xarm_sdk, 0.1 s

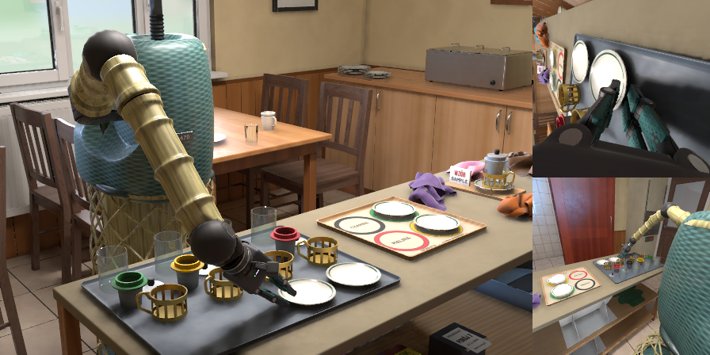R 890 -135 40, -6 72 -69, 6 -69 -72, 16. Base. Camera 1912 -858 669, -79 54 -29, 56 83 -1
arm.set_servo_cartesian([890.1, -135.5, 40.5, -133.8, 0.1, 4.6])
arm.set_gripper_position(121)
base.move(0.0, 0.0, 0.0)

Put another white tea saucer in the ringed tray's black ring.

arm.set_servo_cartesian([889.2, -126.6, 33.2, -133.9, 0.0, 4.6])
